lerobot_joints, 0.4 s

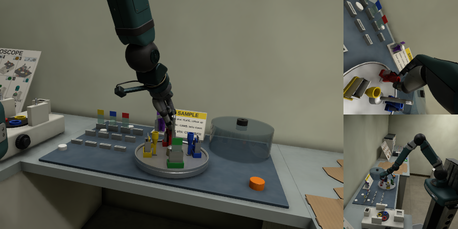R joints 39 38 117 -18 -34, 491 -355 99, -6 -38 -92, 98 -22 2, 5, tips 15 33 124, 15 61 125, 7 43 69. Torso joints 728. Base. Camera -186 -270 313, 96 -12 -26, -10 -99 7
{"j1.pos": 38.8, "j2.pos": 37.5, "j3.pos": 116.8, "j4.pos": -18.1, "j5.pos": -33.6, "grip.pos": 5, "thumb_x.pos": 15.2, "thumb_y.pos": 32.6, "thumb_z.pos": 124.4, "index_x.pos": 15.5, "index_y.pos": 61.2, "index_z.pos": 124.9, "middle_x.pos": 6.7, "middle_y.pos": 43.4, "middle_z.pos": 68.8, "t1.pos": 727.6, "forward.pos": 0.0, "left.pos": 0.0, "turn_left.pos": 0.0}

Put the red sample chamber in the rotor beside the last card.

{"j1.pos": 38.8, "j2.pos": 37.5, "j3.pos": 116.8, "j4.pos": -18.0, "j5.pos": -33.6, "grip.pos": 5, "thumb_x.pos": 15.2, "thumb_y.pos": 31.6, "thumb_z.pos": 124.4, "index_x.pos": 15.4, "index_y.pos": 62.4, "index_z.pos": 125.0, "middle_x.pos": 6.7, "middle_y.pos": 43.3, "middle_z.pos": 68.6, "t1.pos": 727.6, "forward.pos": 0.0, "left.pos": 0.0, "turn_left.pos": 0.0}
